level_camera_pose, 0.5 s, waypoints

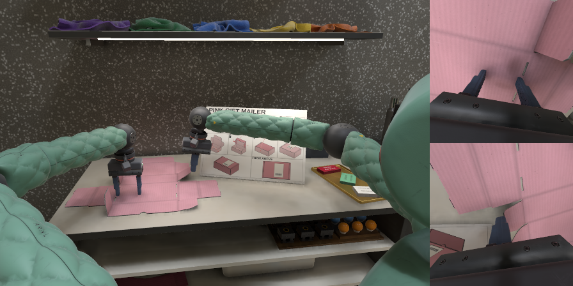R -87 458 1047, -16 99 -2, -98 -16 -12, 0. L -312 490 912, 0 100 1, -99 0 -12, 65. Base. Camera 505, 0 32 95, 100 0 0
R478615512484599498402484488000 L422623478500600501401500488065 B500500500

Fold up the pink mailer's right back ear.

R462612509483598498402482488000 L422626478500600500401500489065 B500500501
